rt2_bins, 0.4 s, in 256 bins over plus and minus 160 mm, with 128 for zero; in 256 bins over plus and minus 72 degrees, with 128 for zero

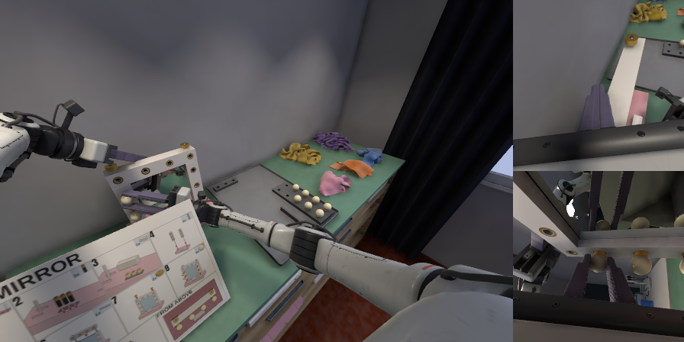R 672 86 215, 47 84 27, -7 34 -94, 30. L 764 27 288, 48 -63 -61, -79 -61 0, 0. Base. Head -30 33. Camera 147 -45 567, 73 -42 -55, -50 -87 0

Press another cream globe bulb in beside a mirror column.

0 126 128 128 127 128 129 172 128 128 128 128 128 128 255 128 128 128 128 128
